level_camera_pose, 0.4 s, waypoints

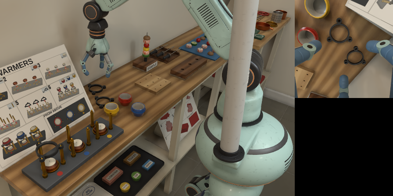R -168 579 1055, 0 100 -1, -81 1 59, 81, tips 0 -49 147, 42 25 146, -41 24 146. Base. Camera 737, 3 55 83, 100 -6 0
R458645514500600499419501559081t500500500i500500500m500500500 B500500500

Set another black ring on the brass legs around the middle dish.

R456652533500600499419501559081t500499500m499500500
